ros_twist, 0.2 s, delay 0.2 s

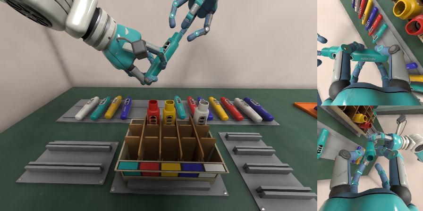R 518 -61 297, -42 57 -71, 22 82 53, 40, tips 0 -26 123, 27 0 124, 0 27 123, -27 0 123. L 465 14 208, 48 -61 -63, -83 -8 -56, 36, tips 0 23 122, 27 0 122, 0 -26 122, -24 0 122. Base. Head 0 34. Camera 166 0 298, 83 0 -56, 0 -100 0

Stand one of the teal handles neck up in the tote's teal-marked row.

right_twist: {linear: {x: -0.017, y: 0.036, z: -0.041}, angular: {x: 0.00, y: 0.00, z: 0.00}}
right_gripper: {position: 0.025}
right_thumb: {thumb_x: 0.000, thumb_y: 0.017, thumb_z: 0.000}
right_index: {index_x: -0.022, index_y: 0.000, index_z: -0.004}
right_middle: {middle_x: 0.000, middle_y: -0.014, middle_z: 0.000}
right_ring: {ring_x: 0.017, ring_y: 0.000, ring_z: -0.004}
left_twist: {linear: {x: 0.000, y: 0.000, z: 0.000}, angular: {x: 0.00, y: 0.00, z: 0.00}}
left_gripper: {position: 0.021}
left_thumb: {thumb_x: 0.000, thumb_y: 0.000, thumb_z: 0.000}
left_index: {index_x: 0.000, index_y: 0.000, index_z: 0.000}
left_middle: {middle_x: 0.000, middle_y: 0.000, middle_z: 0.000}
left_ring: {ring_x: 0.000, ring_y: 0.000, ring_z: 0.000}
cmd_vel: {linear: {x: 0.000, y: 0.000}, angular: {z: 0.00}}
head: {pan: 0.00, tilt: 0.00}
